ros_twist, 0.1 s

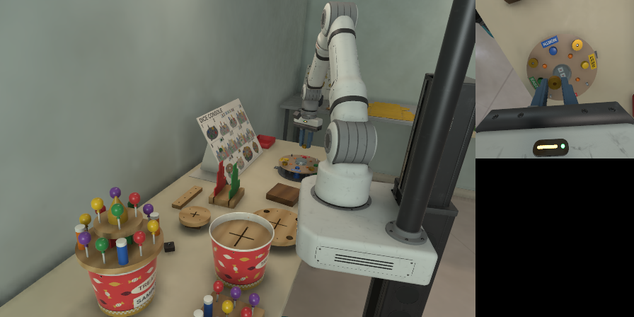R 161 -517 148, 0 0 -100, 88 -48 0, 24. Base. Camera 196 877 642, 17 -91 -39, -98 -20 4

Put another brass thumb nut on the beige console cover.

twist: {linear: {x: -0.145, y: -0.171, z: -0.109}, angular: {x: 0.02, y: 0.02, z: 0.77}}
gripper: {position: 0.000}
cmd_vel: {linear: {x: 0.000, y: 0.000}, angular: {z: 0.00}}
